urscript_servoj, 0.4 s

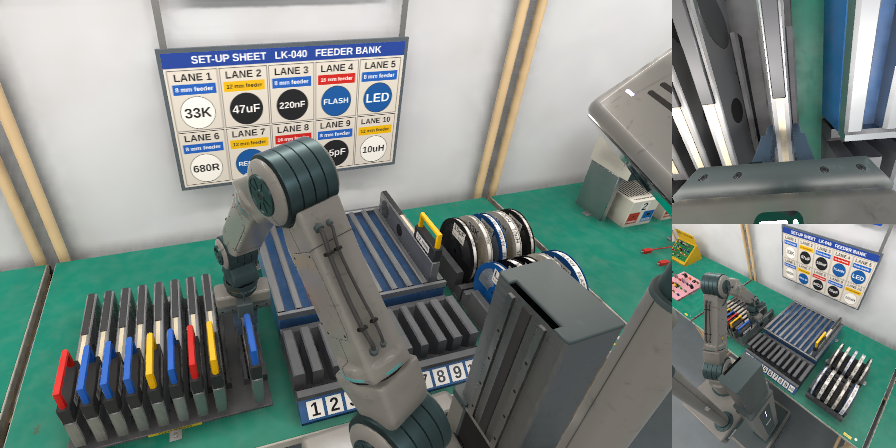R joints 65 29 -8 116 6 35 17, 207 -424 38, 0 0 -100, -100 6 0, 22. Torso joints 493. Base. Camera 283 298 827, -30 -76 -58, -94 35 3
servoj([1.1286, 0.5138, -0.1309, 2.0255, 0.1108, 0.6088, 0.2943])
rq_move(204)
set_torso([0.493])
set_base([0.000, 0.000, 0.0000])

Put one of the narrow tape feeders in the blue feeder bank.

servoj([1.1232, 0.3809, -0.1631, 1.9827, 0.0860, 0.7838, 0.2933])
rq_move(255)
set_base([0.000, 0.000, -0.0001])
